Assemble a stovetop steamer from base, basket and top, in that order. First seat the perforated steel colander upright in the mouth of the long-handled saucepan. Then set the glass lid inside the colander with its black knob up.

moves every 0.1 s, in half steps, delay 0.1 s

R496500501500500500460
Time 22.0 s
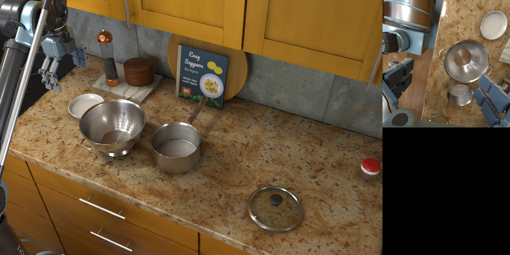C544 R402697505500600501544500590120

R507516498502494499460
R521542491507486498460
R536570483511478499460
R545588479515472498469
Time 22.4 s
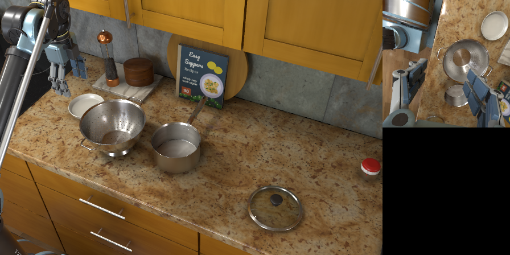C544 R406705503500600505536495593068

R551596474518470497500
R551598474518468497500
R550600476518468497500
R550600476518468497500
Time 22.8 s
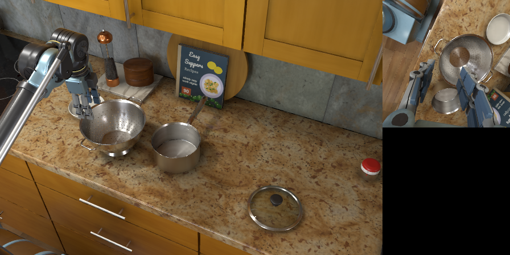C544 R418726498499598518514483598054

R547596480516470496500
R539590486514472495500
R528580495512476495500
R515566500509482496500
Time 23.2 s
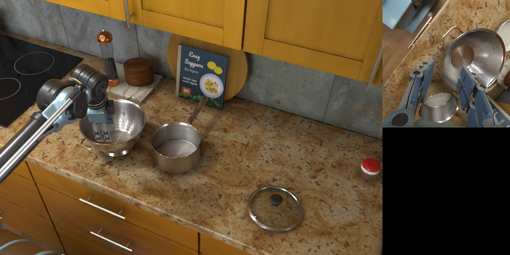C544 R426745495497596528493472596054

R505540504507488498500
R499516504
hold
hold
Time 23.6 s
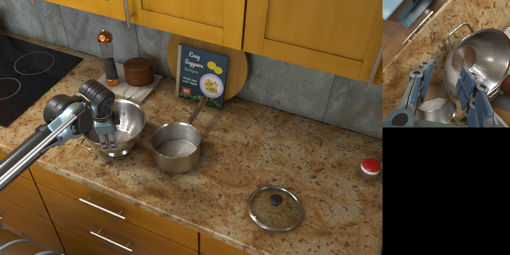C544 R427751495496595531488469594054

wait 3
R497498503
R496498505
hold
hold
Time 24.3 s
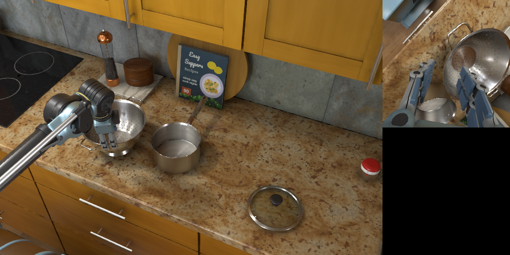C544 R427750495496595531488469594054

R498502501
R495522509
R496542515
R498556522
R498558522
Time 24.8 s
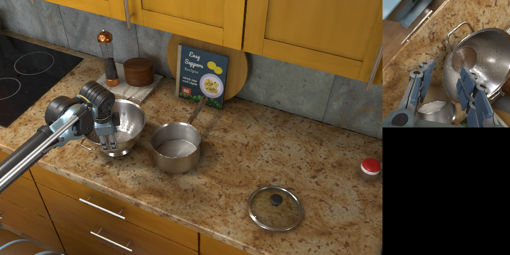C544 R427756497496595531488469594054

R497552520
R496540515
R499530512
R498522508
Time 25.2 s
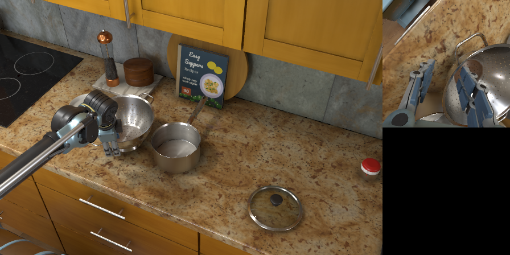C544 R427767501496595531488469594054

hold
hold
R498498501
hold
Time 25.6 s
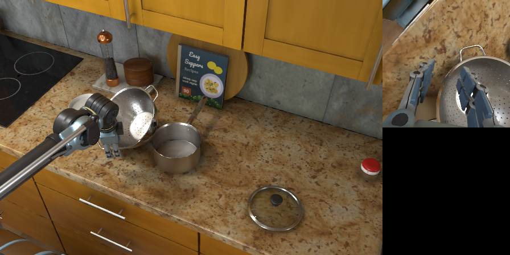C544 R427769502496595531488469594054

R498496501
R499478496
R499454487
R501432480
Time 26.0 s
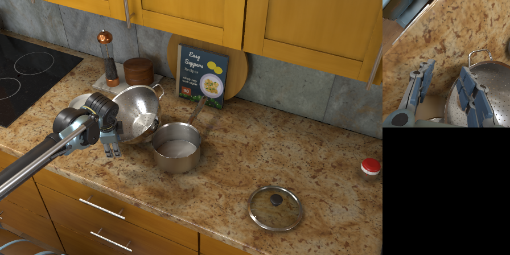C544 R427766501496595531488469594054

R500424477
R499434481
R500450485
R500474494
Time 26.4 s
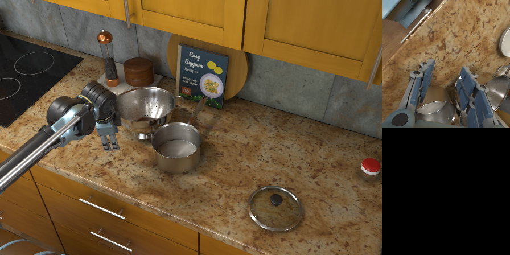C544 R428752496496595531488469594054

hold
hold
R498498501
hold
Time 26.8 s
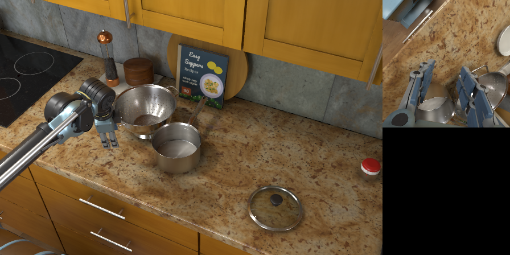C544 R428750496496595531488469594054

hold
hold
hold
hold
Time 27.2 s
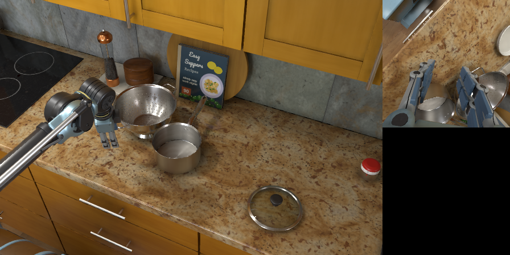C544 R428750496496595531488469594054

hold
R494500521500516500500
R491502539500530500500
R489502549500536500500
R489502547500538500500
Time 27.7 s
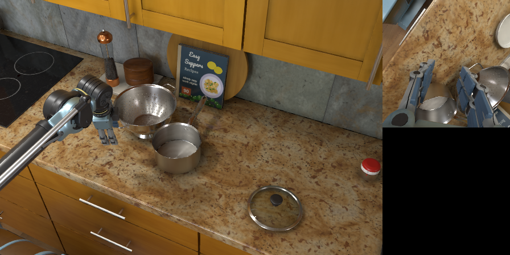C544 R427750502501595531504469595054

R489502547500538500500
R489502547500538500500
R489500547500536500500
R489500547501536498500
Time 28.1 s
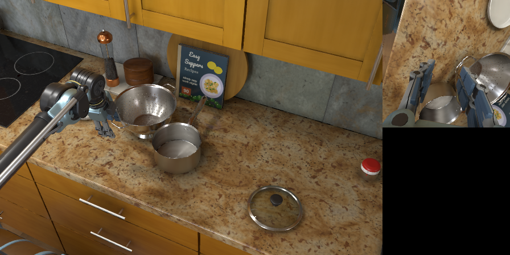C544 R426750511510595529530469590054

R489502547500538500500
R489502547502538501500
R489502547502538501500
R489502547500536500500
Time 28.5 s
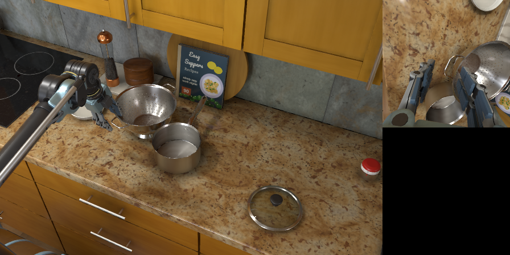C544 R424751521517595526553469579054

R489502547500536500500
R489502547500536500500
R490502545500538500500
R489502547500538500500
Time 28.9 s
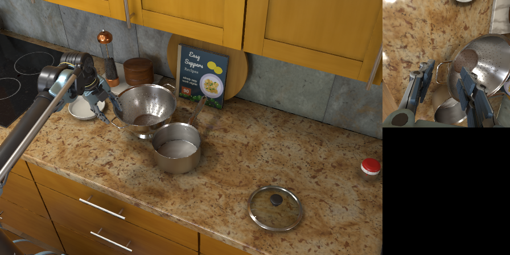C544 R422752530524595520572469562054

R489500547500538500500
R489500547500536500500
R489502547500536500500
R490506545500536500500
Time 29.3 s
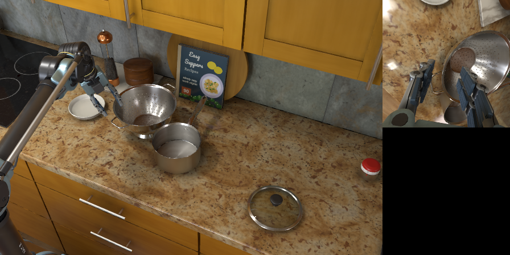C544 R421752540528595513586469541054

R495514542500538500500
R499524535500536500500
R506538522500530500500
R513548512500524500500
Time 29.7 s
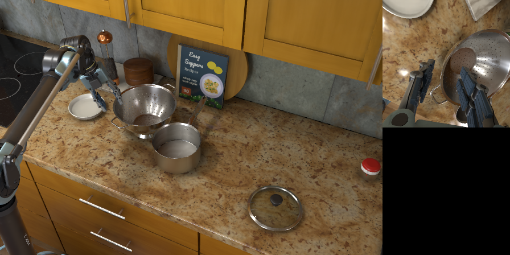C544 R421757547530595505594469518054

R515552506
R512548503500504500500
R510536503
R506524502
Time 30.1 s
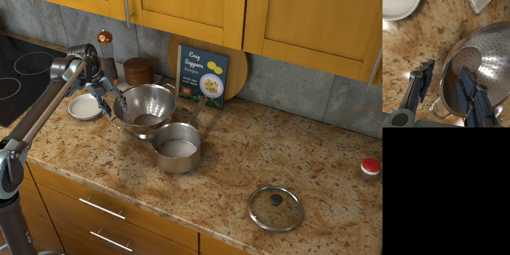C544 R424767547530595503594469512054

R502512501
hold
hold
hold
R498500501500500500460
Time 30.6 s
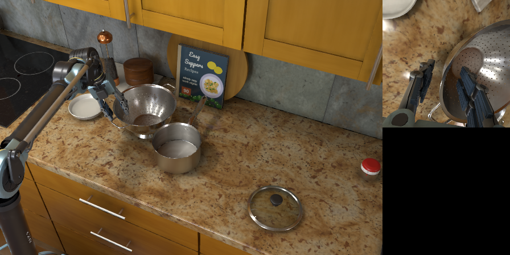C544 R425769547530595504594469512054

R498500501500500500460
R498498501500500500460
R498498501500500500460
hold
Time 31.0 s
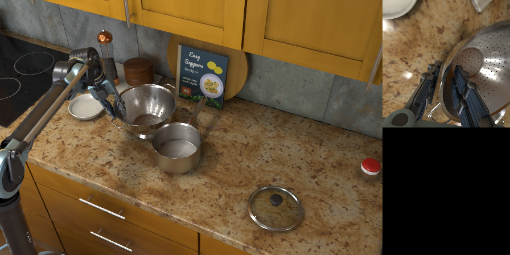C544 R425769547530595504594470512008

hold
R499482502
R499454502
R501424498
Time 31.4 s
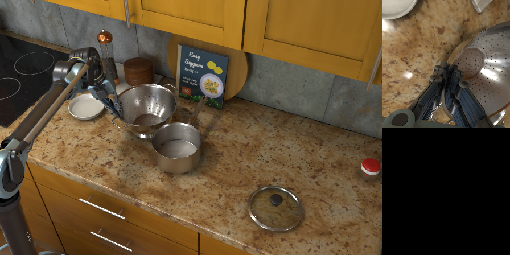C544 R425767548529596504595470512008

R505400491
R517396478
R532406459
R548430438
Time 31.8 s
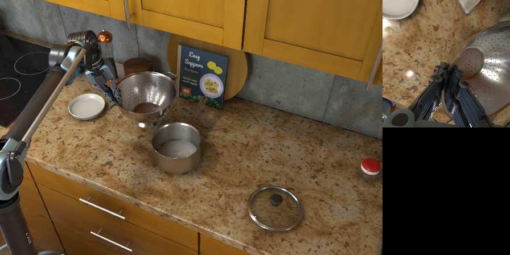C544 R427747544529596504595471512008

R558458423
R564480416
R567492413
R565498414
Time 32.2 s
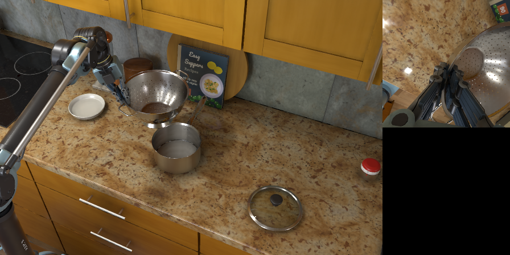C544 R440740528529596504595471512008

R561500421
R551498433
R540498447
R524498465
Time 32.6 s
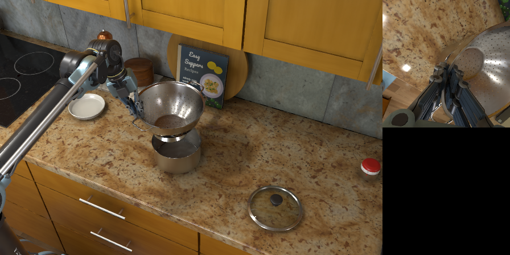C544 R452740512529596504595471512008

R510498486
hold
hold
R498520501501500496500
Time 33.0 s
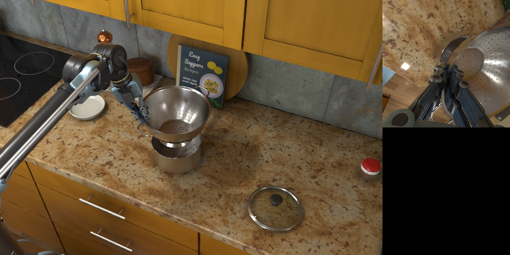C544 R455740509529596504595471512008

R498542499
R499554498
R499552498499500496500
R498546499
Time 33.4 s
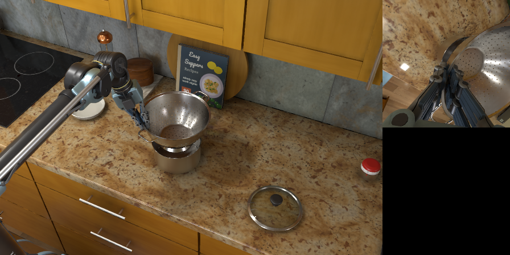C544 R455749508530595504595470512008

R496536499
R496524499
R498516499
R498508501
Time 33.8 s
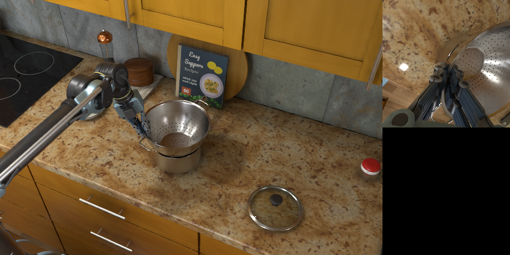C544 R455757508530595503594469512008

hold
hold
hold
R499498502500500500540
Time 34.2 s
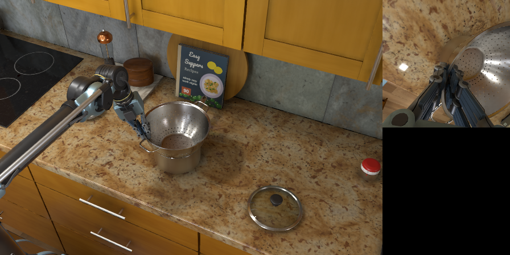C544 R455757508531595503594469512008

R499498502500500500540
R498498501500500500540
R496498501501500498528
R498500501
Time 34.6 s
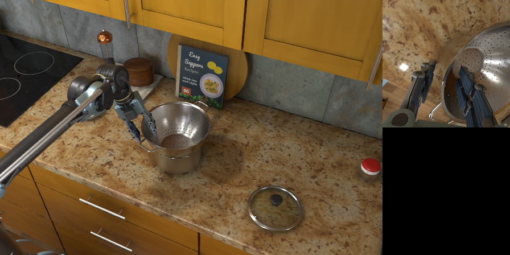C544 R455757508531595504594469512060

hold
R494486500
R484458500
R483432493
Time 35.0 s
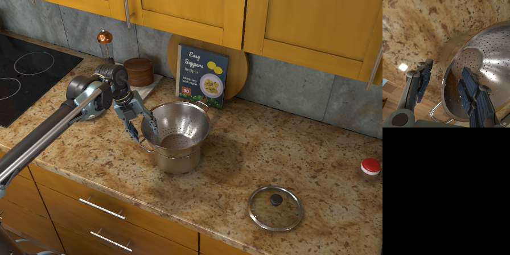C544 R454754508531595504594469512060

R495418482
R520430464499500502500
R552460446499500504500
R576486436498500506500
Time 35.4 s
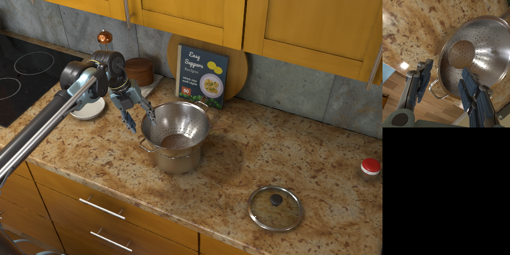C544 R458741501529596504595470512060

R583496431498500506500
R584498434498502506500
R584498434498502506500
R584500434498500506500
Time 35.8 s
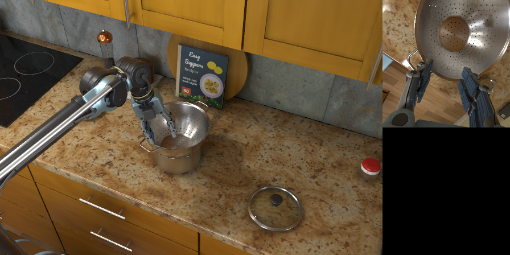C544 R476740487524597503596476512060

R584500434498500506500
R587504439498500508500
R590510444496500507500
R594518451496500505500
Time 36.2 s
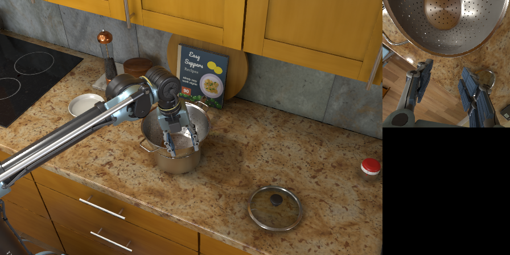C544 R494741473518598503597482513060

R596524460498500506500
R598530469498502508500
R597534473498502508500
R596536474498500506500
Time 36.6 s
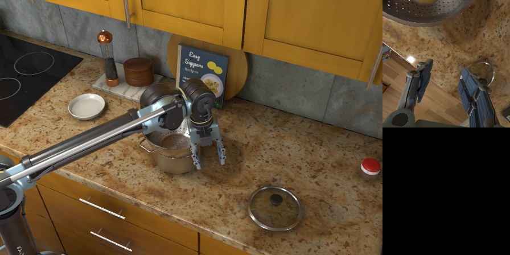C544 R514747466512599502598487512060

R597536473496500505500
R598534475496500505500
R596534474498500506500
R596534474498500508500
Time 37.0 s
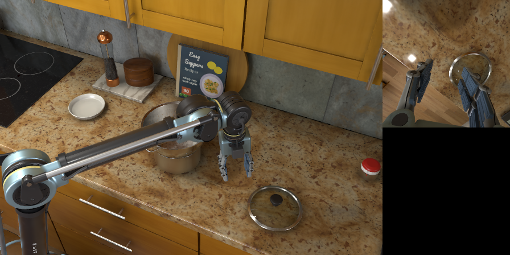C544 R535755460508600501599492513060

R596534474498500508500
R594534476498500506500
R585530478499500504500
R572526480499500504500
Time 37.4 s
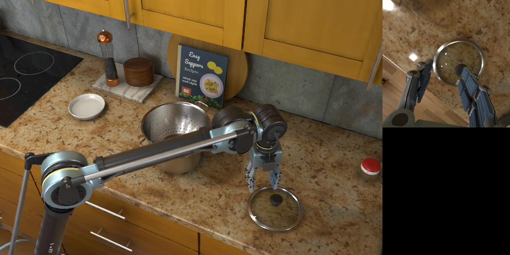C544 R554763454502600500599498513060

R556520486499500504500
R536512489
R515504498
hold
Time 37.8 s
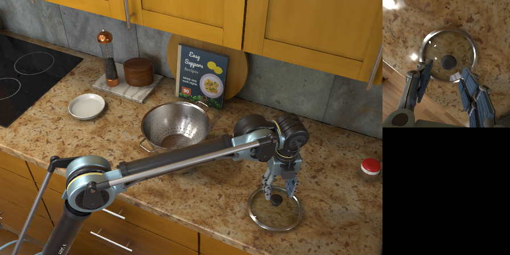C544 R563766452500600500599500513060

hold
hold
hold
R498522508
R499548512
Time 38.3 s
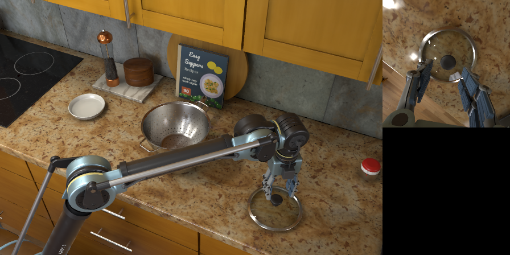C544 R563766452500600500599500513060

R499560512
R498552508
R497538503
R498526501
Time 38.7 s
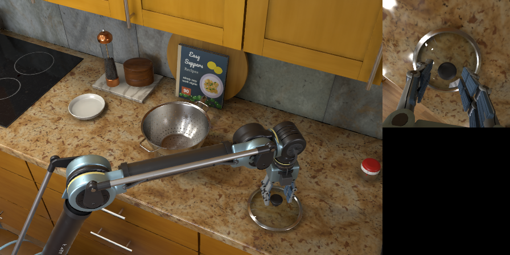C544 R563778454500600500599500513060

hold
R499502502
hold
hold
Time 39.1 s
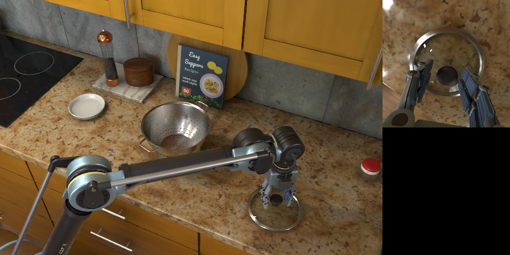C544 R563781454500600500599500513060

hold
hold
hold
R498496499
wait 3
R498498501500500500460
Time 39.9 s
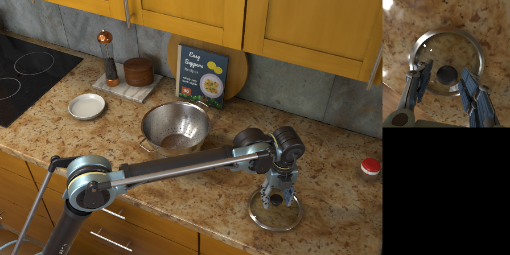C544 R563780454500600500599500513060

R498498501500500500460
R499498502500500500460
R498498501500500500461
hold
